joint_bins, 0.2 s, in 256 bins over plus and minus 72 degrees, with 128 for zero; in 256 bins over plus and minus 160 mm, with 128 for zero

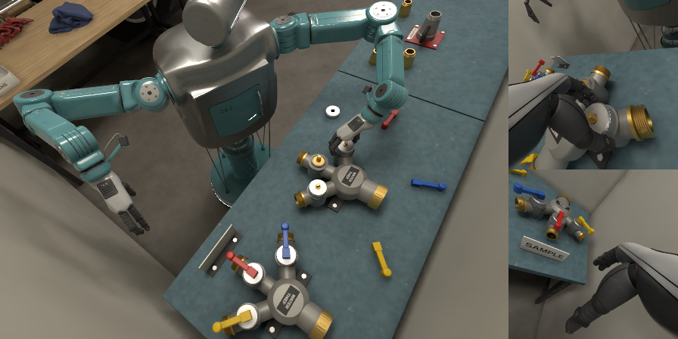R joints 62 110 -30 129 -84 65 -150, 403 -411 242, 0 0 -100, 100 0 0, 96, tips 15 -12 123, 21 106 124, 4 106 125. L joints 109 65 -104 104 125 -63 -64, 461 246 91, -1 0 -100, 5 100 0, 67, tips 15 -3 124, 24 -84 125, 6 -85 125. Torso joints 214. Base. Camera 821 -190 878, -49 14 -86, 47 87 -12

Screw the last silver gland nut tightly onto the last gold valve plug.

128 128 128 128 128 128 128 255 128 128 128 128 128 128 128 128 128 128 128 128 128 128 128 128 183 128 126 128 128 127 128 128 127 128 128 128 128 128
